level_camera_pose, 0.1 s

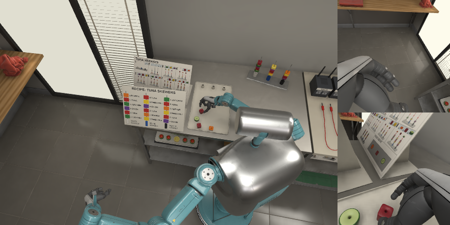R 154 1380 877, -41 89 -21, -43 1 90, 26, tips 16 18 124, 15 75 125, 6 43 74. L -367 1093 257, 41 67 62, 90 -42 -14, 36, tips 15 -21 125, 21 -72 126, 4 -72 125. Base. Camera 1433, -5 85 52, 100 6 0
R539845469459589479457501590026t500500500i500500500m500500500 L408773314541567562590458486036t500500500i500500500m500500500 B500500500

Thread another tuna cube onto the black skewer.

R537849469459589479457501590026t500501500i500499500 Lm501500500
